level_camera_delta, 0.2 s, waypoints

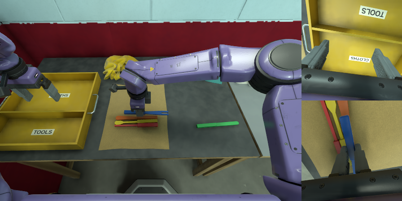R -45 506 305, 0 100 0, 1 0 100, 17. L -397 410 309, 0 100 0, -100 0 0, 94. Base. Head 0 54. Camera 568, 0 81 58, 100 0 0

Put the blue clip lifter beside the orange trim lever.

R465499491500499501493 L500500500 B500500500 E499499
